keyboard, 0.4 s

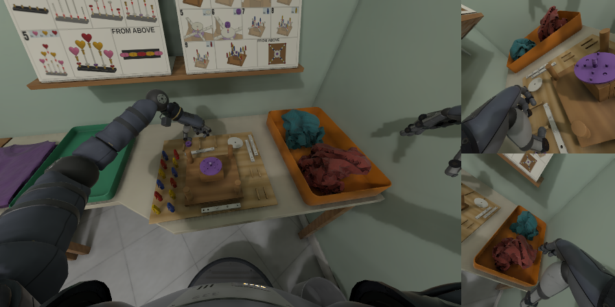R 439 252 232, 0 100 0, 0 0 100, 96, tips 15 -12 123, 21 106 124, 4 106 125, -13 107 122, -28 104 102. L -144 472 495, 1 100 -3, -96 0 -29, 30, tips 15 -15 110, 16 -77 109, 6 -44 74, -10 -40 66, -22 -39 59. Base. Head 0 49. Camera 570, 0 75 66, 100 0 0

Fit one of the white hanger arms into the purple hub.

L> a2 f44 w4 i1 e1 j1 x2 thumb 0 0 -1 index 0 -1 -1 middle 0 0 1 little 1 0 1
